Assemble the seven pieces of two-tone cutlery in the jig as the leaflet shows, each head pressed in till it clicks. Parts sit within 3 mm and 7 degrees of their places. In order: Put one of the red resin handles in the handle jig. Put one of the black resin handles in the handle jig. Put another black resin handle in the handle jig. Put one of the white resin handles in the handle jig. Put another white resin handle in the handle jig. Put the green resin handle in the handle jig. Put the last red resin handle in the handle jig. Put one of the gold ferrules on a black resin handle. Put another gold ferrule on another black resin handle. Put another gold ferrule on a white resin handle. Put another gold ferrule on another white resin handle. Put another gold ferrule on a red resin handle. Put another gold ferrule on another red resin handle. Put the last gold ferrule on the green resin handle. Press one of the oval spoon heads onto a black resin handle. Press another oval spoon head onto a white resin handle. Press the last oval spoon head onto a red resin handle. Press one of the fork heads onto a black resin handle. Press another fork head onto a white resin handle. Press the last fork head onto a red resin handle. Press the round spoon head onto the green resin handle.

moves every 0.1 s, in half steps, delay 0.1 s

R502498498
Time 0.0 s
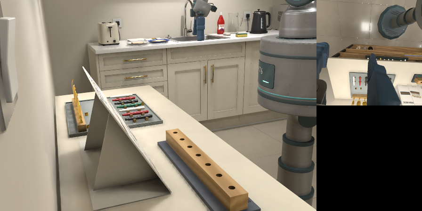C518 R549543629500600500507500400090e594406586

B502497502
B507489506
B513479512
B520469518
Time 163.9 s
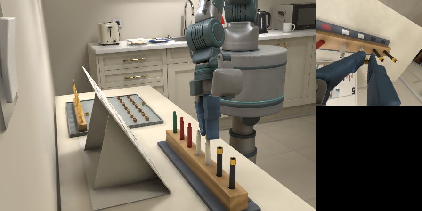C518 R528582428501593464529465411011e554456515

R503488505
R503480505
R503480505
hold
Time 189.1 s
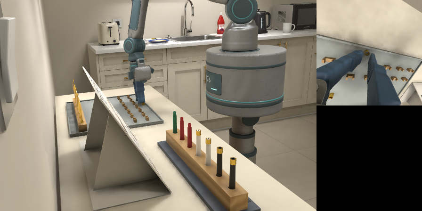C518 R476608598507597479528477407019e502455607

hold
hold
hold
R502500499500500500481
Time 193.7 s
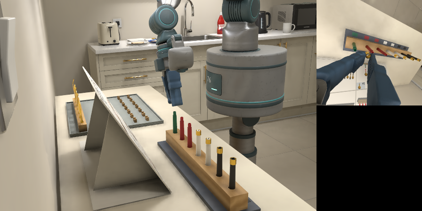C518 R511574474512595471528469409012e541438538

R513500445
R512500458
R507502471
R506504483
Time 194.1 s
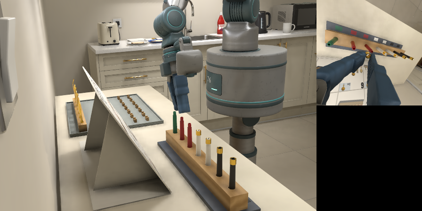C518 R514575460511594469529467410011e543442532

hold
hold
hold
R501496503
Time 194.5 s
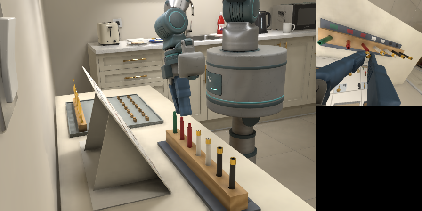C518 R515576458511594468529466410011e543444531

hold
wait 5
R500498506
hold
R501496504
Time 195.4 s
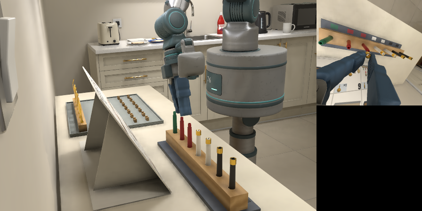C518 R514576458511594468529466410011e543444531

hold
hold
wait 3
R504506495504500501500
R507514485506500502500
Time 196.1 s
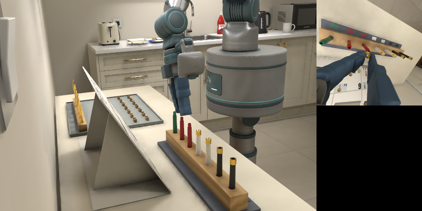C518 R514576458511594469529467410011e543443531

R507522485506500502500
R505522491504500501500
R503518499
R501516503
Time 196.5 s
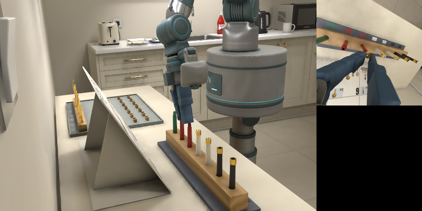C518 R515581455510596473529471409011e544448527

R501516503
R501514503
R501506503
R501500503
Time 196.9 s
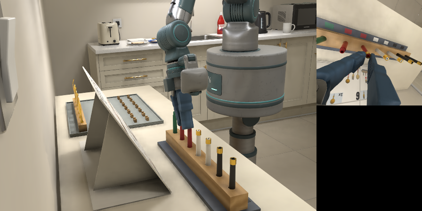C518 R515585455510596472529471409011e543450525

hold
hold
R501498503500500500515
R501498503500500500508
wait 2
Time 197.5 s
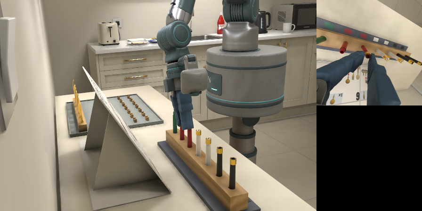C518 R515585455510596473529471409021e543451525

R502488501
R502476501
R499470510
R491472529
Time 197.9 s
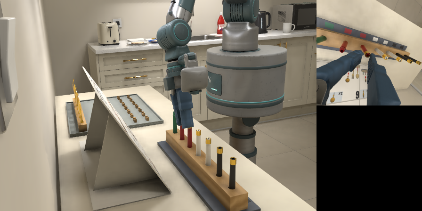C518 R515583455510596472529471409019e543449526

R480478555502500501500
R470486581505502497500
R462492597508504496500
R461498603508504496500
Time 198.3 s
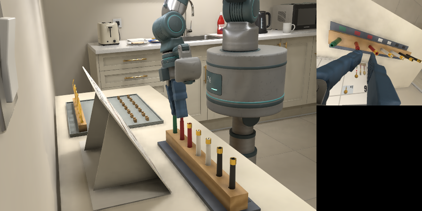C518 R511579466510596474528472408019e541444532

R462498605507504496500
R462498606507502496500
R460498605507500496500
R460498605507500496500
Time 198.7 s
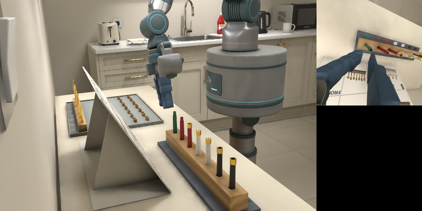C518 R502579488513597478525475406019e535440543

R460500605505500495500
R456502604504500495500
R454504604
R453504601503500497500
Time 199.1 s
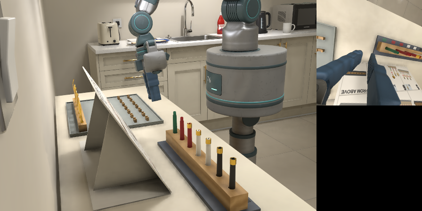C518 R493579510517597481524477406019e527438554

R452506599
R450508598
R448512598500498500500
R446514595
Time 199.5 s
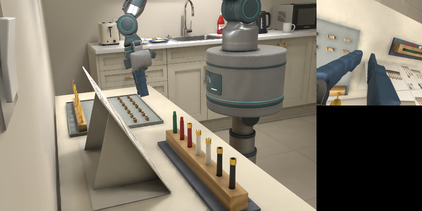C518 R482581532518597482524477405019e519439566

R442516594500498500500
R440516591498498501500
R440518591499498504500
R440520588498498506500
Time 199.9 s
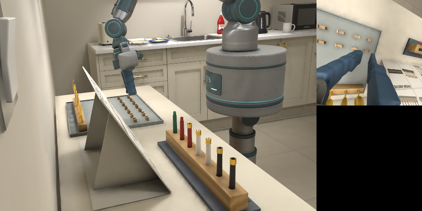C518 R469584553519596480525476406019e511444578

R438520586498498506500
R437520587500498506500
R437520587499500508500
R436522587499500510500
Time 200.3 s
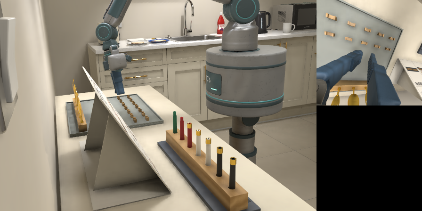C518 R455589572516596479528475407019e503452590

R437522585501500511500
R437522585501502509500
R443522579501502509500
R449520570502502507500
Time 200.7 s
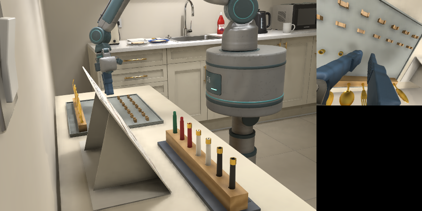C518 R441594592510597478529476407019e498461602

R459518556
R470516543
R481514528501500502500
R489512515
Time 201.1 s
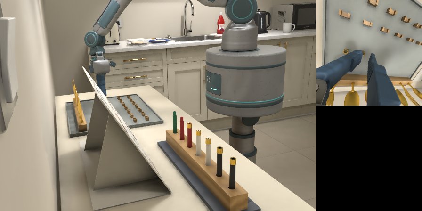C518 R431599605508597478528477407019e495470609

R493508508
hold
hold
hold
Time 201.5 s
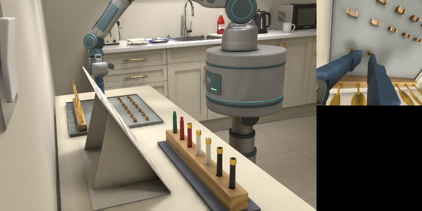C518 R429602608507597478529477407019e494473611

hold
hold
R504496495
hold
hold
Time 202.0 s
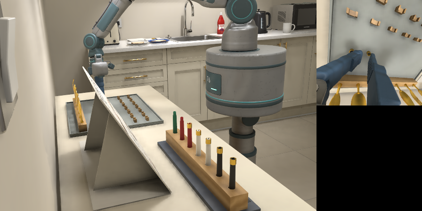C518 R429601607507597478529477407019e494473611

hold
R502498499
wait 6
R505508491
R509520484
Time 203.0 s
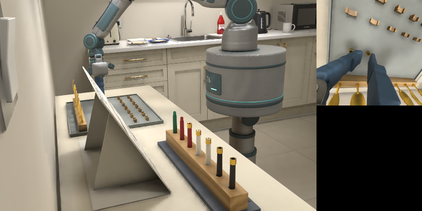C518 R429602607507597478529477407019e494473610

R510530482
R509534486
R507528492
R503518497
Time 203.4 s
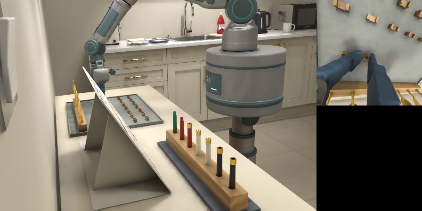C518 R431609603507597478529477407019e492476609

R502506501
hold
hold
hold
R502498499499502502481
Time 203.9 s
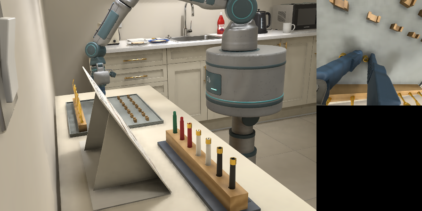C518 R431611604507597478529477407019e492478609

hold
hold
hold
hold
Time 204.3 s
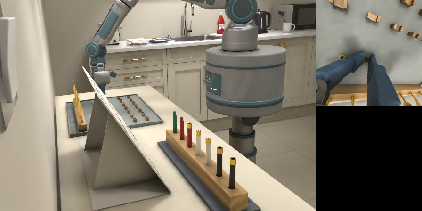C518 R431611604506597478528477407012e492478609

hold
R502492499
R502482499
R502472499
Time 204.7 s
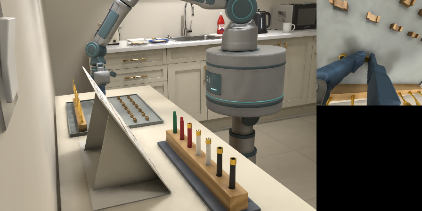C518 R431610604506597478528477407012e492478609

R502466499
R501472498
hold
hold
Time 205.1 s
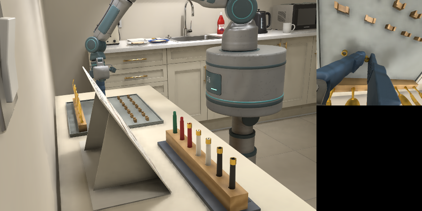C518 R431605603506597478528477407012e493474609

hold
hold
hold
R510486488
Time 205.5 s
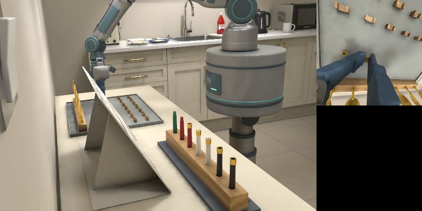C518 R431605603506597478528477407012e493474609

R520472475
R532454455501498498500
R541440439
R544432430499502498500
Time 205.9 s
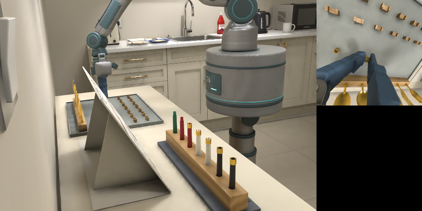C518 R435598596506597478529477407011e495467606

R547430427
R549432427499504498500
R548436427498504499500
R548446424498504499500
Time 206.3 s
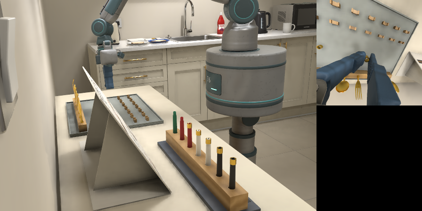C518 R445584581506597478526477406011e504451597

R551456419497504497500
R556468413497504497500
R558476409497504497500
R560484408
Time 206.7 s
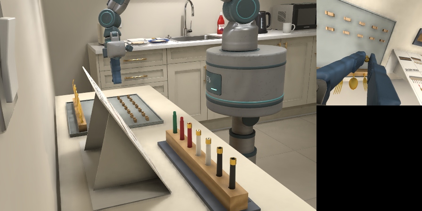C518 R456576563506597476523475406011e512440587

R563492406499502496500
R563496406499502496500
R560496407
R559496409497502497500
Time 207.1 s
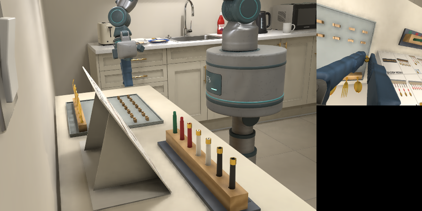C518 R470574542508597476521475405011e519436576

R561498409
R559498408
R560498409498498500500
R561496407
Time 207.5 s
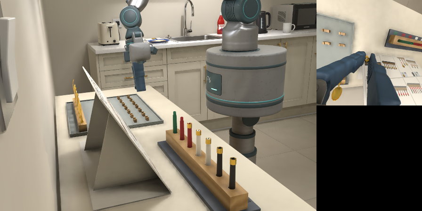C518 R482574521509596475520474406011e525434565

R559496408496496501500
R559496409496494501500
R558498409496494501500
R557498409493492502500
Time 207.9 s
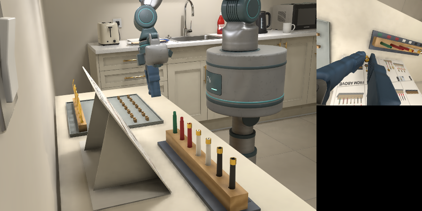C518 R496574501509596474523473407011e532434553

R558498412493492502500
R553498421496492501500
R545498432496494501500
R533500445
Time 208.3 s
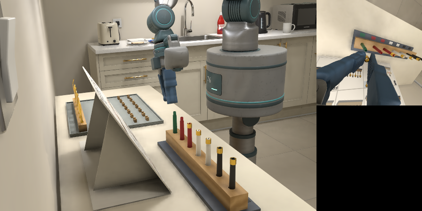C518 R507574482509596472529471409011e539436543

R525500460
R519502474
R513502485
R506500494
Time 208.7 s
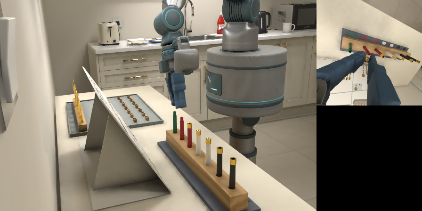C518 R513575473509595471529470409011e542438538

hold
hold
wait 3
R500498506
hold
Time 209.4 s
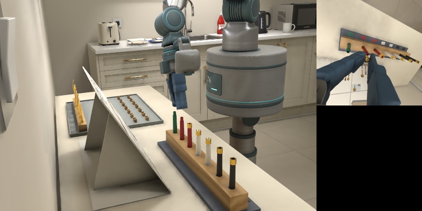C518 R513576472509595471529469409011e543438537

hold
hold
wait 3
R504504495499500502500
R507514485
